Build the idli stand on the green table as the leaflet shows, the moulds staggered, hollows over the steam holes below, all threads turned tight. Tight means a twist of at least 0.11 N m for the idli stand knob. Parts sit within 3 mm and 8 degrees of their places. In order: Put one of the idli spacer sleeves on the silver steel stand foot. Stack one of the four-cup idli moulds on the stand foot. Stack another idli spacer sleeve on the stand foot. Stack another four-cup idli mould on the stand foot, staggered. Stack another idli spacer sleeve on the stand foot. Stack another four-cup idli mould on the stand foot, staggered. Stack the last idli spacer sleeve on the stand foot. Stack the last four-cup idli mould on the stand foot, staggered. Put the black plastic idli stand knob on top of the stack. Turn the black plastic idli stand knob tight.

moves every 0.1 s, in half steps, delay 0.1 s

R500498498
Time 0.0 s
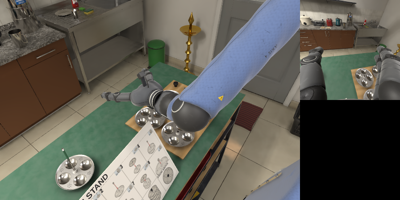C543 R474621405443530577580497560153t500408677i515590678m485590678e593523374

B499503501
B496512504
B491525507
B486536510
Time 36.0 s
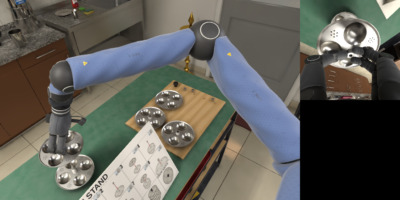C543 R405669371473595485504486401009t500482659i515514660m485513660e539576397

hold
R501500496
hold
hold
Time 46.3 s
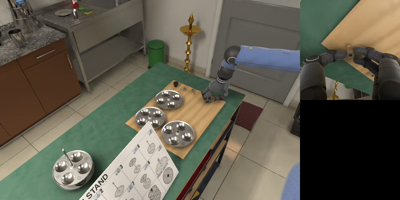C543 R588721485492598519401494489019t500479659i515521660m485520660e685618413

Rt500503500i500495500
Rt500503500i500495500m500495500
Rt500504500i500495501m500495501
Rt500501499i500501500
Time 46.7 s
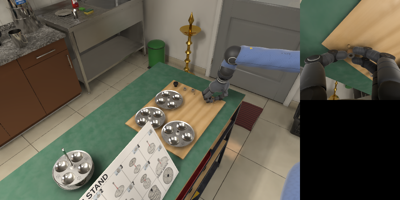C543 R588721484492598519401494489011t500482659i515515660m485515660e686618413

Ri500499499m500499499
Rt500504497i500496497m500497497
Rt500508496i500493497m500495496
R498492498t500506497i500495498m500496498
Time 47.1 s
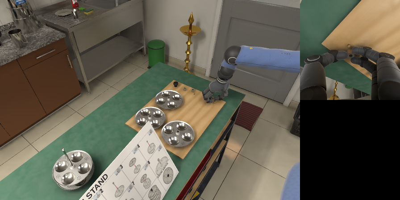C543 R588721485492598519401494489009t500482658i515514660m485513660e686618413

R498478498t500506497i500494497m500496498
R497458495i500493497m500495498e501486496
R490432490500498500500t500506497e497474495
R477414481500496500500e488468500
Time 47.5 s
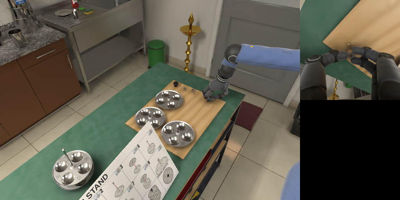C543 R588717485492598519401494489007t500484658i515514660m485512659e686617413

R449422466500490500500t500507497e474466507
R426444451498482500500t500508496i500492496m500494497e461466515
R413462445496478497500i500491495e452468519
R409470442496480499500t500509496m500493497e447470521
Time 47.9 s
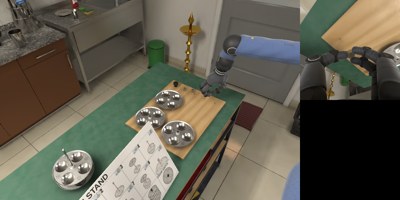C543 R578702478490598518402494481007t500484658i515514660m485512659e682609414

R407472442498480500500e445472520
R408472440498480500500e443472520
R408474440498480500500e441472519
R407472442498480502500e440472517
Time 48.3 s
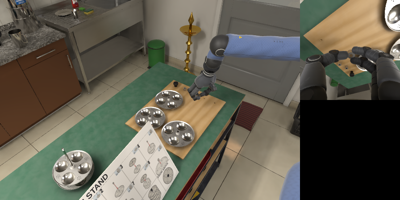C543 R559697467489598515406495467006t500484658i515514660m485512659e669602418

R407472442496478501500e438472517
R408474440496478501500e436476516
R408474440498480502500e432476514
R408474440498480502500e431476511
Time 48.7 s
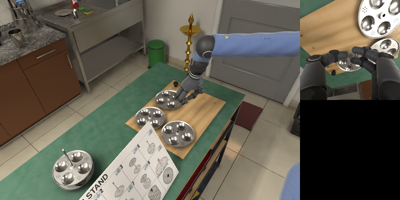C543 R539692455487598512412494453006t500484658i515514660m485512659e655595421

R407472442498478502500e427476510
R408472440498478500500e425476510
R408474440498480500500e423478508
R408472440498480502500i500490494e424478504
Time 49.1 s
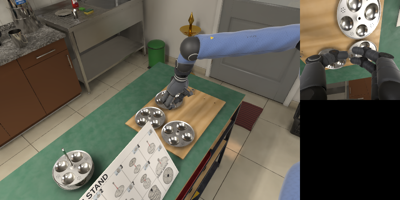C543 R520687442486599508420493440006t500484658i515514660m485512659e639588423

R409474442498480502500e422480502
R407472442498480502500e420480501
R408474440496480501500e417482498
R408474440498480502500e416482494
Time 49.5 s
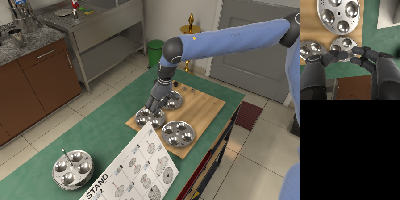C543 R500682430485599505429492430006t500484658i515514660m485512659e621582423

R408474440498478502500e416484492
R408474440498478500500e414486490
R407474442498480500500e413486487
R408474440498480502500e414488484
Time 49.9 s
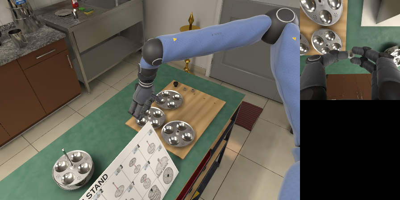C543 R481677418484599501441491420006t500484658i515514660m485512659e602577420

R407472442498480502500e414486480
R410474440498480502500e413488475
R408472440498480502500
R408474440498480502500
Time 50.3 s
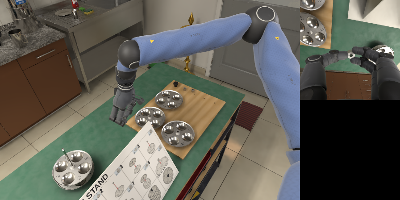C543 R461672406485599497453490412006t500484658i515514660m485512659e583573415

R407474442498480500500
R407474442500480500500e408488458
R406474439500480502500e411486453
R408474438498480502500
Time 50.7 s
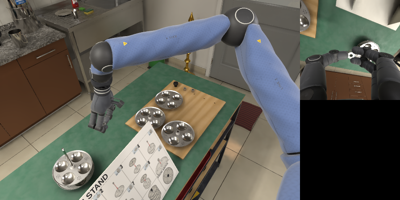C543 R442667394486599493467489406006t500484658i515514660m485512659e564571407

R408476440498480502500
R408480440500480502500t500508496i500489493
R406486439500488502500e408502440
R410490440
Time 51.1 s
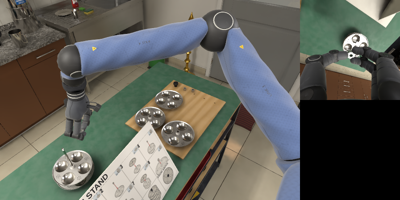C543 R422662382487599490481487403006t500484658i515514660m485512659e545569396

R424494449
R444498461
R470498478
R488498490
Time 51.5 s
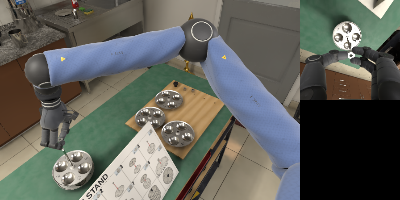C543 R406661372487599489483487402006t500484658i515514660m485512659e530570384

R498496498
hold
hold
hold
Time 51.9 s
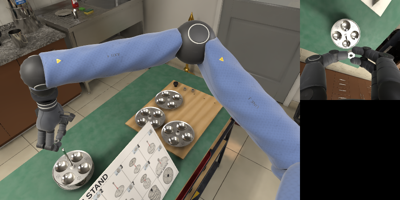C543 R404661371486598489483487402006t500484658i515514660m485512659e528570383

hold
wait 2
R503500496
hold
hold
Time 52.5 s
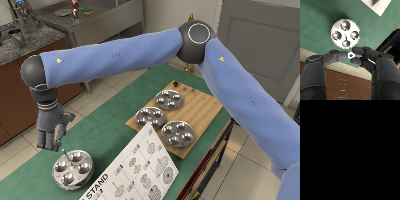C543 R405661371486598489483487402006t500484658i515514660m485512659e529570384

hold
R504516499500500498500
R508532500501500496500t500508497m500494498
R508542500501500494500
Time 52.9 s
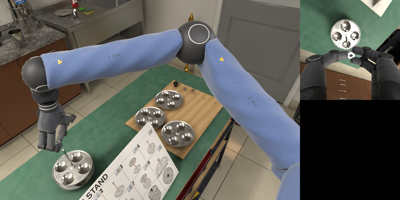C543 R405664371487599489483487402006t500484658i515514660m485512659e529571384

R506538499501500494500
R502524498
R500510500
R498502500500500500500
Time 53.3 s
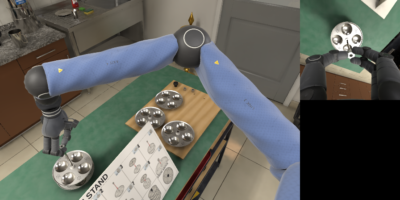C543 R406671371490599490482488402006t500484659i515513660m485512660e526574385

R496502497
R496504497
R496506499
R498508498
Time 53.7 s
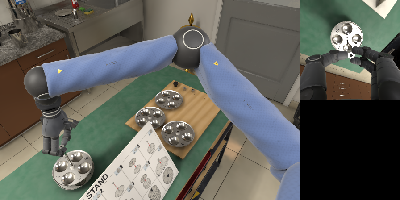C543 R406671372490599489482488402006t500484659i515513660m485512660e526575385

R501506496
R503504496
hold
hold
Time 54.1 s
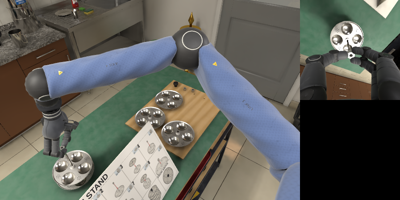C543 R406673372490599490482488402006t500484659i515513660m485512660e526576385

hold
R500524498502500509500e515516527
R500552498503500517500e532536555
R502572498504500523500e542550569
R502576498504500523500
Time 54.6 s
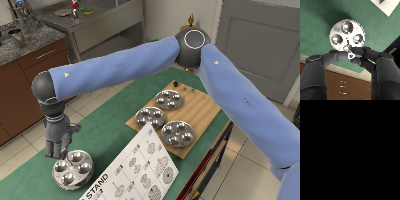C543 R406678372485598491483488402006t500484659i515513659m485512660e529579391

R503576496503500517500
R501576496
R499572496499500504500
R499562496e495540517
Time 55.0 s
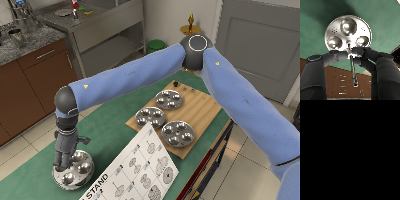C543 R406694372474596493484488402006t500484659i515513659m485512661e533589400

R501536496
R501512496
hold
hold
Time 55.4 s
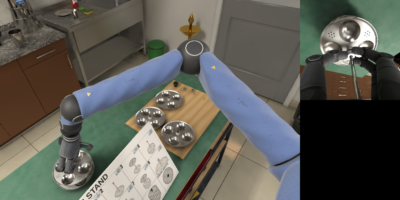C543 R406702372473596492484487402006t500484659i515513659m485512661e533593402

Rt500504498i500495497m500496498
Rt500500501i500499500m500499500
Rt500498500i500501500m500501500
Rt500497500i500503500m500503500
Rt500496499i500505500m500504499
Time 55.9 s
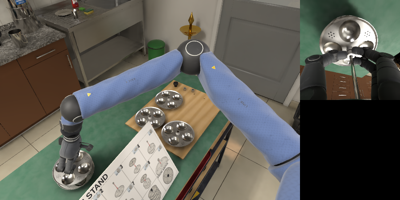C543 R406703371473596492484487402009t500482659i515514659m485513661e533593402

Rt500492501i500509500m500510499
Rt500492500i500508501m500511499
Rt500495500m500508500
Rt500499499i500503500m500503500
